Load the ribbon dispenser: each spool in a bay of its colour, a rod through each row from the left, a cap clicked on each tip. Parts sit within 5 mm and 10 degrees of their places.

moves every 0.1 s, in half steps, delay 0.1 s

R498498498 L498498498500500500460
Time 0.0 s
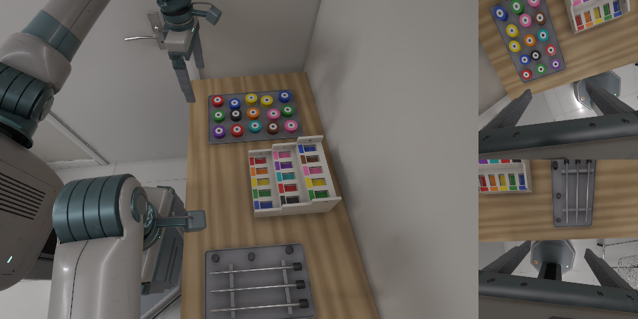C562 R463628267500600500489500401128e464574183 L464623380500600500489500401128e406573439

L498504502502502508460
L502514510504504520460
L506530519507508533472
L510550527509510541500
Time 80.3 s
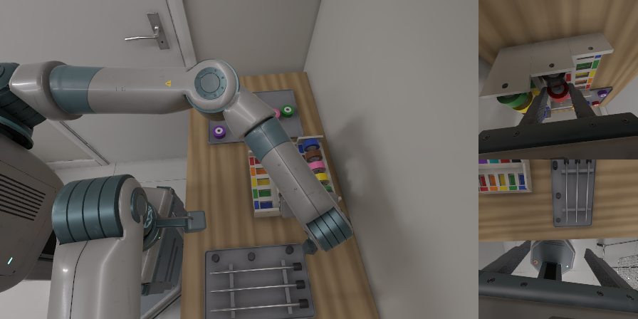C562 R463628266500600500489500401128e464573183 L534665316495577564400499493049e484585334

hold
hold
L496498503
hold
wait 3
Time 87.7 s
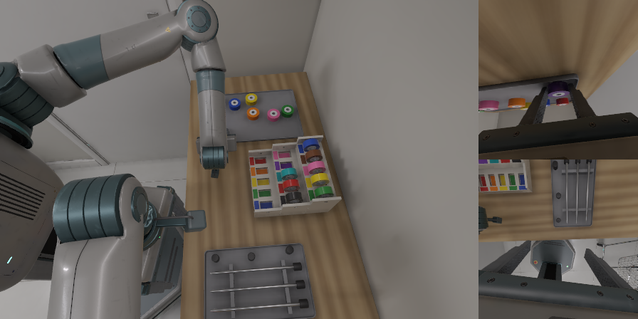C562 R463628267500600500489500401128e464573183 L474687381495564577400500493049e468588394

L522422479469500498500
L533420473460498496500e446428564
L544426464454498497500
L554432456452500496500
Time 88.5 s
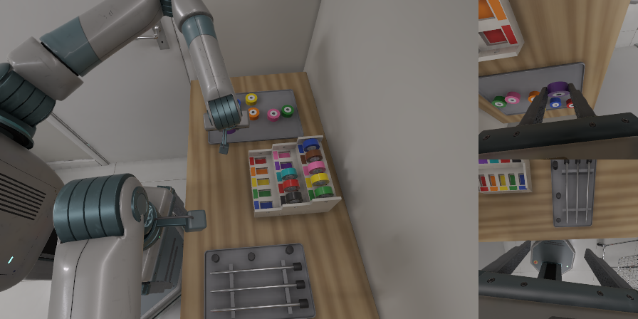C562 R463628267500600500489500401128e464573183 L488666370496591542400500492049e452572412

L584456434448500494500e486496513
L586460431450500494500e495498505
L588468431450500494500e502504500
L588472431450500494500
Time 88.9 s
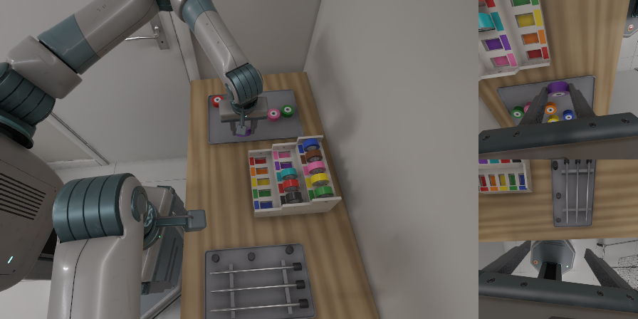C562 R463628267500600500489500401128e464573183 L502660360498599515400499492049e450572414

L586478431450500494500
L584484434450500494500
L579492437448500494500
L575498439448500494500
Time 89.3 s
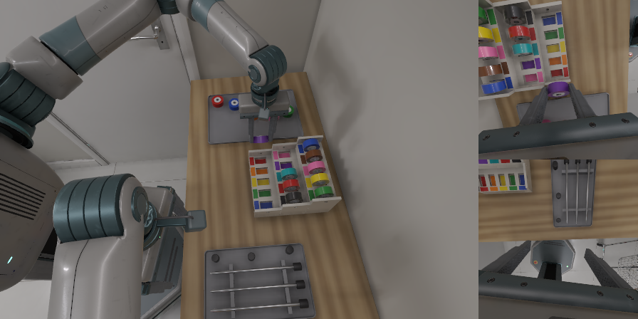C562 R463628267500600500489500401128e464573183 L516657349500599488400499492049e452576413

L568506445448500494500
L563514448450500494500e511556494
L554522456450498494500e507560496
L545528462450498494500e505566497
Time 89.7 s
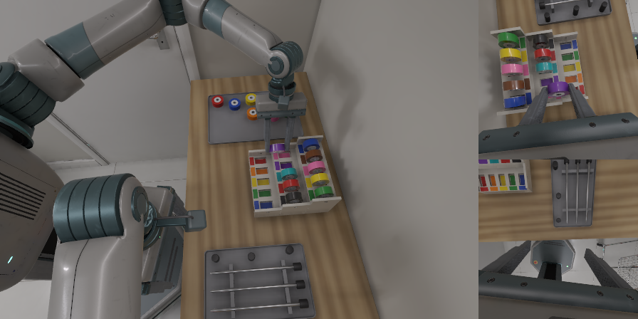C562 R463628267500600500489500401128e464573183 L527658340502592460400499493049e454584412

L531536473454498495500
L521542481460498496500
L510532490474498495500
L505518495
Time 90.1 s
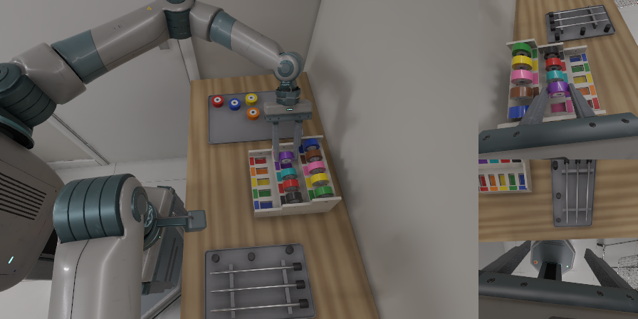C562 R463628267500600500489500401128e464573183 L532664336504579439400499492049e453594413

L499504496496500499500
hold
hold
L498498498500500500500
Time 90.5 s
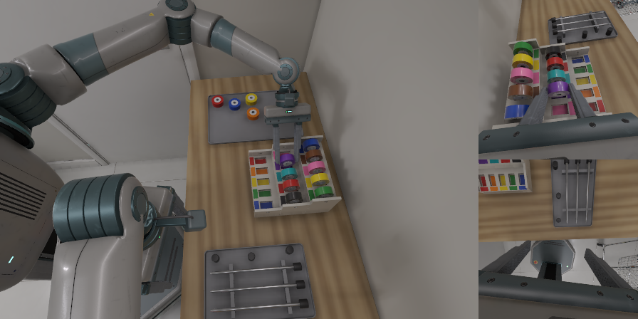C562 R463628267500600500489500401128e464573183 L533665336505577436400500492049e453596413

L500500500
L502502500500502498500
L502504500
L502508498
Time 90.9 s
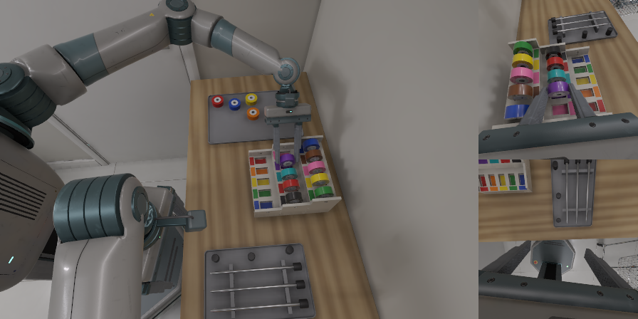C562 R463628267500600500489500401128e464573183 L533666336505577436400500493049e453596412

L500510498
L497512496
L498510498
L498510498
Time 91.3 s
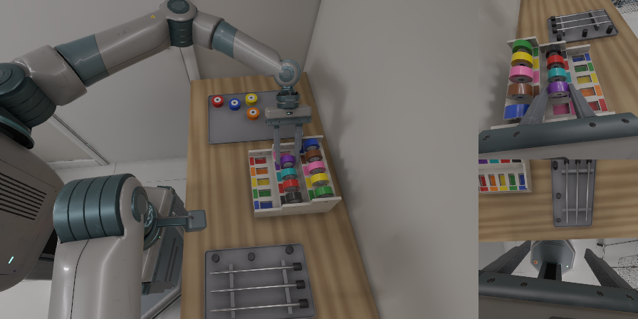C562 R463628267500600500489500401128e464573183 L533668336505577436400500493049e453597412

L498508498
hold
hold
hold
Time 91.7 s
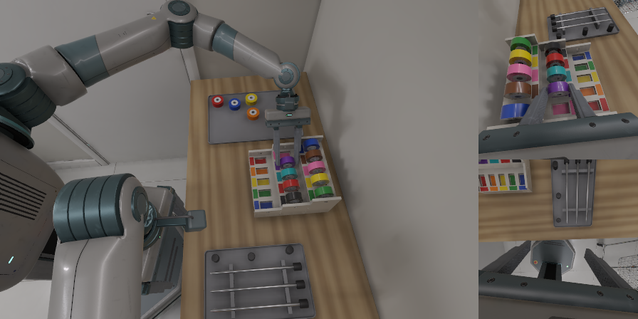C562 R463628267500600500489500401128e464573183 L534669336505577436400500493049e454598412

L498498498500500500510
L498498498500500500506
hold
hold
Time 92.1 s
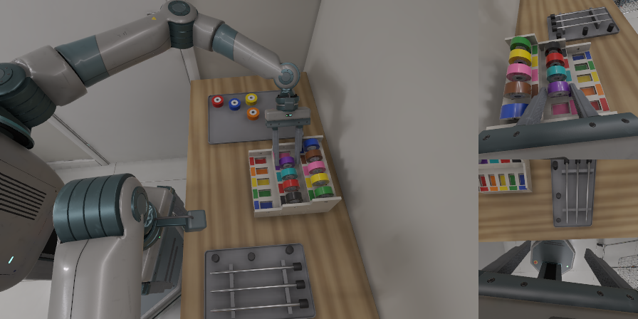C562 R463628267500600500489500401128e464573183 L534670336505577436400500493055e454598412

L496494501
L492474510508502500500
L487452525518502498500e497456507
L478442539530504498500e496436509
L470448553540506498500
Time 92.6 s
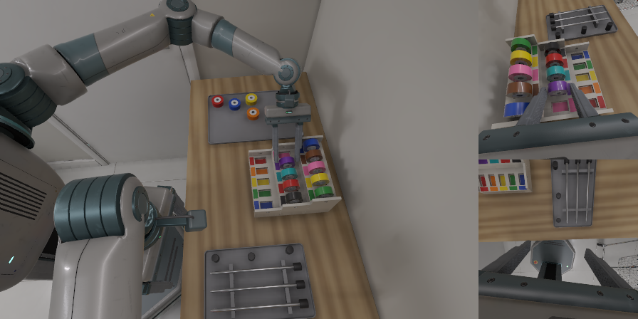C562 R463628267500600500489500401128e464573183 L532665339505581442400501494055e453593413

L461460567547506499500
L457472578551506498505
L451482588551506498500
L446488595551506498500
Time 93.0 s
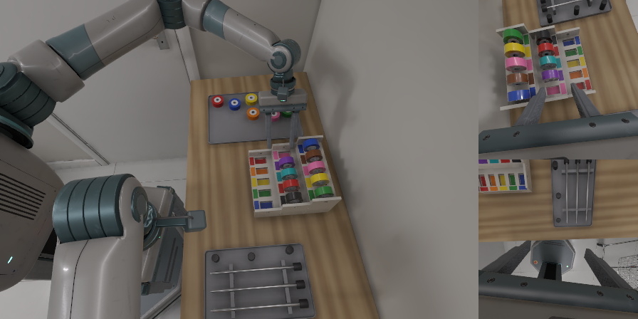C562 R463628267500600500489500401128e464573183 L526660351504593464400504498060e449583416

L439496602551506498500e470464523
L436502607551506498500e468466523
L433510612551506500500e468476523
L434514614551508500500
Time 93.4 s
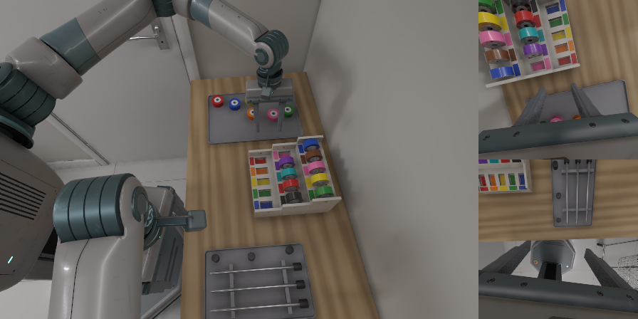C562 R463628267500600500489500401128e464573183 L517660368505599490400506502060e443578421

L432520614551506500500
L432522614551506498500
L431526612551506498500
L433528610551506498500
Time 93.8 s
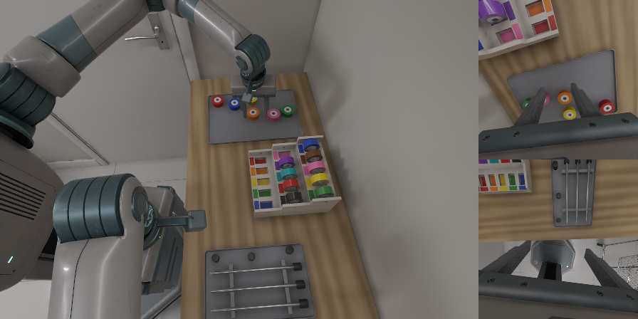C562 R463628267500600500489500401128e464573183 L506664386507598518400505507060e437578426

L438530605551506498500e479510515
L441532600551506498500
L445532591551508498500
L448534584551506498500e497532505
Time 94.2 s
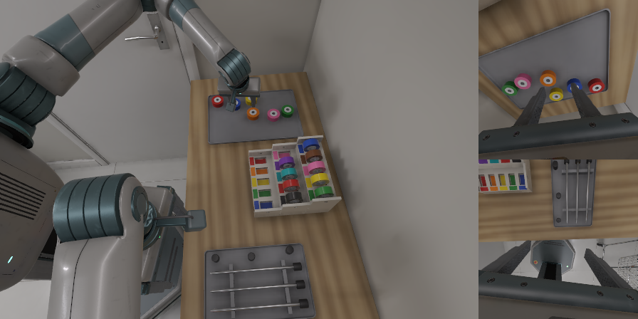C562 R463628267500600500489500401128e464573183 L497669403509590543401504512060e432581429

L454534573553506497500e511542496
L462532561551506498500e527538484
L470532545549506498500
L478528533545506499500
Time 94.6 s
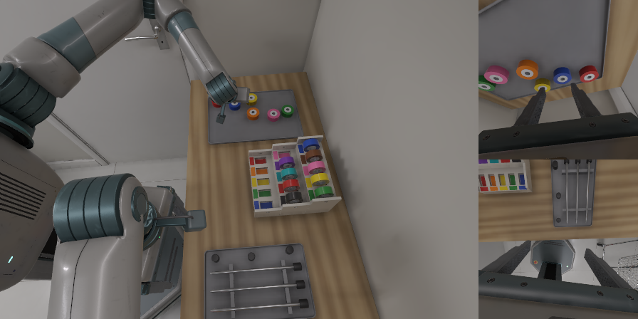C562 R463628267500600500489500401128e464573183 L491675414512574566401502517060e434586428

L486520519532504497500
hold
hold
hold
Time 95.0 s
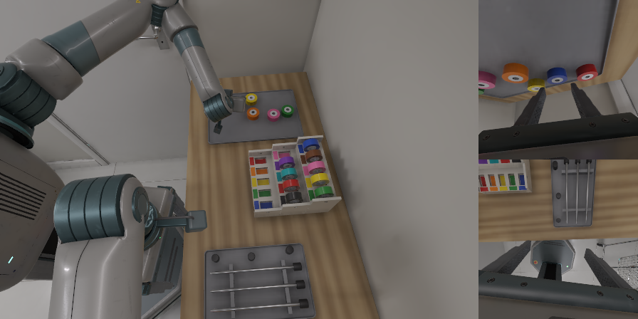C562 R463628267500600500489500401128e464573183 L489678416514564575402500519060e439589425

hold
hold
L498510498500500502500
L496524499
L496534499
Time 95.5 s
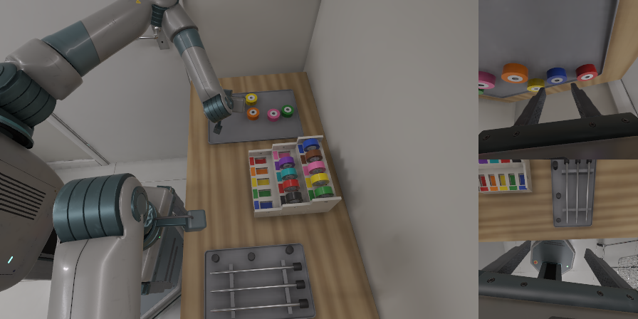C562 R463628267500600500489500401128e464573183 L489679416514564575402500519060e440590424

L496536499
L498534498
L498530498
L498520498
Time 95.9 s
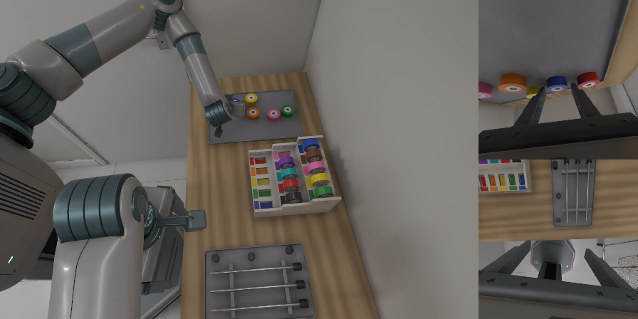C562 R463628267500600500489500401128e464573183 L489685416514564576402499518060e441592423

L498510498
hold
hold
hold
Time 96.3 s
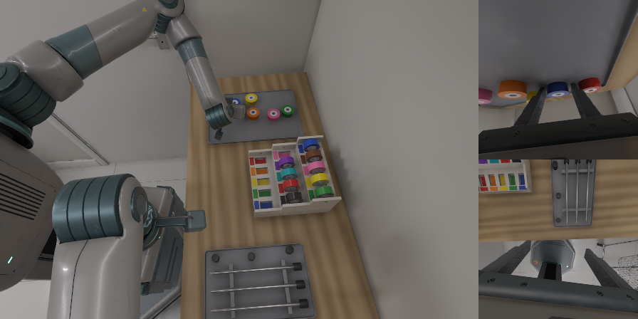C562 R463628267500600500489500401128e464573183 L489687416514564575402500519060e442593423

L498500500500500500486
hold
hold
hold
L498486492494500501500
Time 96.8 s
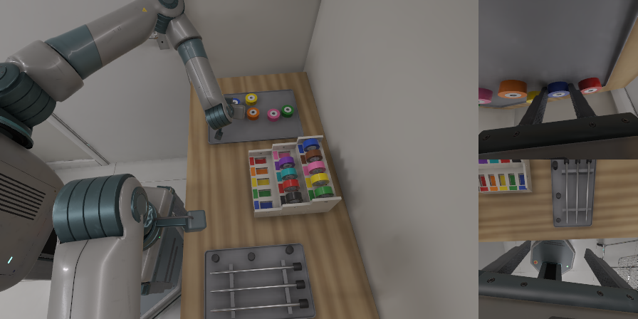C562 R463628267500600500489500401128e464573183 L489687416514564576402500519049e442593423

L502462479484500501495
L508440458472498502500
L513430436462496502500
L517432415456494503500
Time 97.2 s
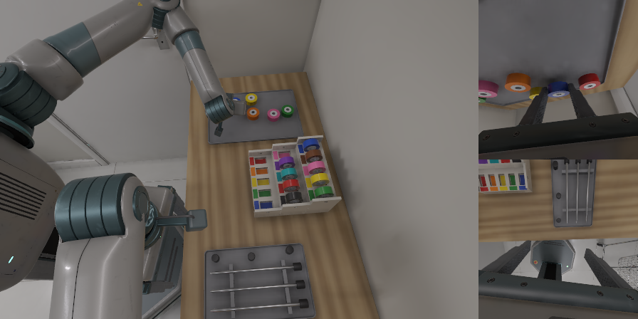C562 R463628267500600500489500401128e464573183 L490680411513573567402501518049e438589426

L523438395452492504500e496458503
L528442378449492502500e511462492
L531446365447492503500e520466486
L533450354447494503500e532474475
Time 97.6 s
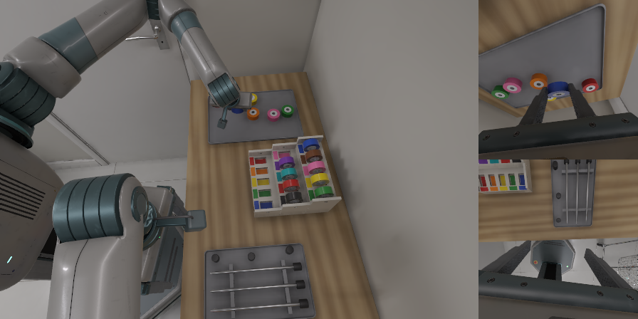C562 R463628267500600500489500401128e464573183 L494671394509588546401504513049e438583425

L534454348449494502500e537480472
L535460344449494502500e542484467
L535464342451494502500e547490462
L536470339451494502500e549494459
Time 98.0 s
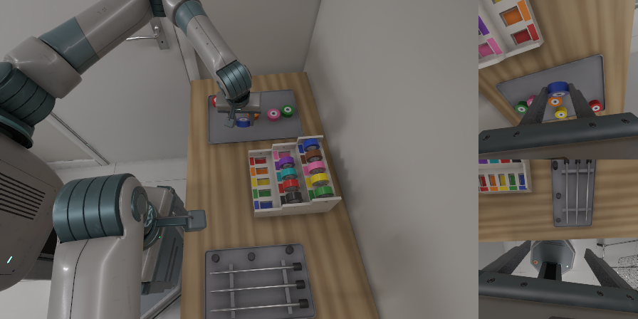C562 R463628267500600500489500401128e464573183 L500665370506598520400505508049e444580421

L536474337451494502500e545500462
L536482337449494502500e543508462
L536486337447494503500e545520460
L537492341447494503500e541526463
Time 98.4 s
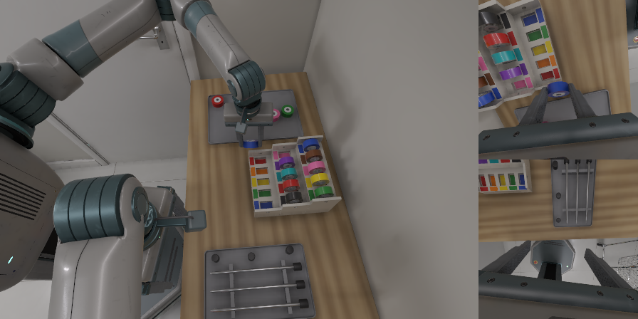C562 R463628267500600500489500401128e464573183 L506661344504600494400504504049e451580414

L534498348447492501500e539534463
L532508357447492501500e531546471
L528516370447492501500e522554479
L526528386447492501500e512566487
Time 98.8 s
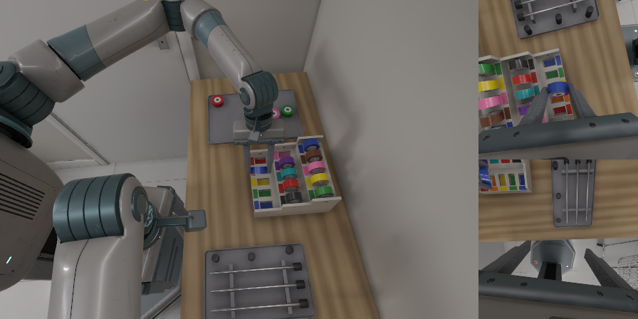C562 R463628267500600500489500401128e464573183 L511662321503594466400503499049e456586409

L521536404447492501500e505574493
L517546425449494500500
L511554447457494501500
L506550468467496501500
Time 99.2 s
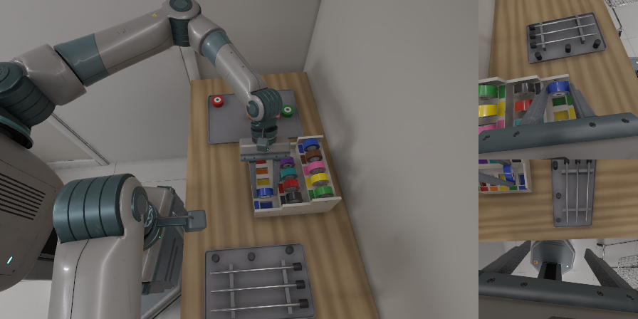C562 R463628267500600500489500401128e464573183 L514668307504581442400501495049e456597409

L501534485482496500500
L499516494
hold
hold
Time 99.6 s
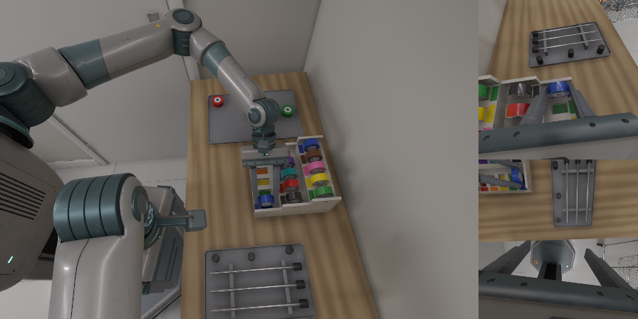C562 R463628267500600500489500401128e464573183 L515673305505576436400500493049e455603410

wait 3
L498498498
L501500494
L503504493
L503508493
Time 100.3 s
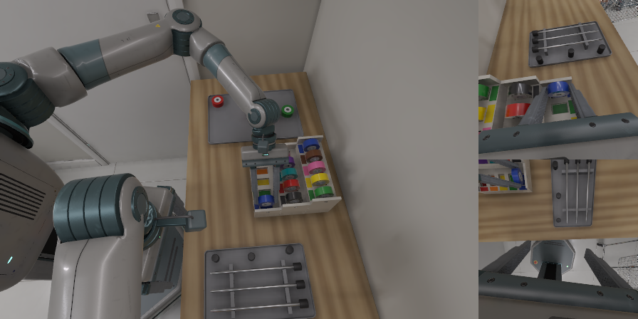C562 R463628267500600500489500401128e464573183 L515673305504576436400500493049e455603409

L501510496
L497510496
L498510498
L498512498
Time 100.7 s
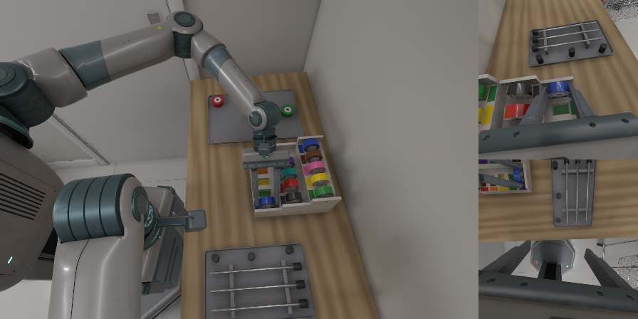C562 R463628267500600500489500401128e464573183 L516675304505576436400500493049e456604409

L498510498
L498506498
hold
hold
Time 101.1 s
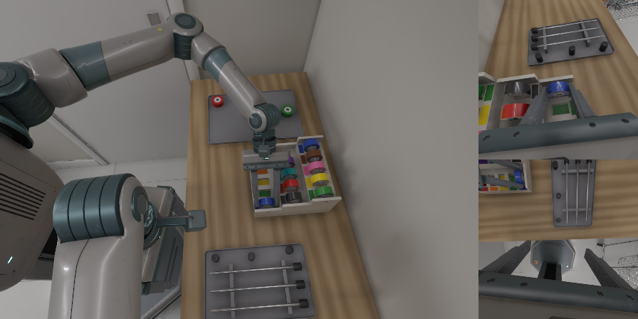C562 R463628267500600500489500401128e464573183 L516677304505576436400500493049e456605408

hold
L498498498500500500510
L498498498500500500506
hold
hold
